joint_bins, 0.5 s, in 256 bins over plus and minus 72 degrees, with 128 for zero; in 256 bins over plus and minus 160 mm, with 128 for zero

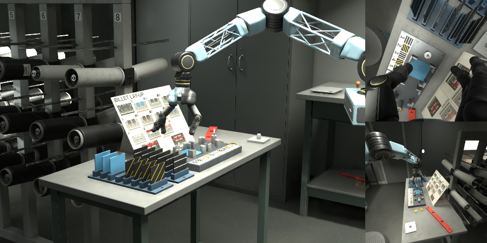R joints 32 66 59 85 -54 59 35, 826 61 996, 1 12 -99, 100 4 1, 95, tips 0 -45 176, 30 107 170, 0 73 178, -30 107 170. Torso joints 629. Base. Camera 392 2115 1509, 20 -95 -22, -98 -20 0

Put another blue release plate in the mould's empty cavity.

98 135 123 101 107 143 80 158 128 128 128 128 128 128 128 128 128 128 128 128 128 128 128 128
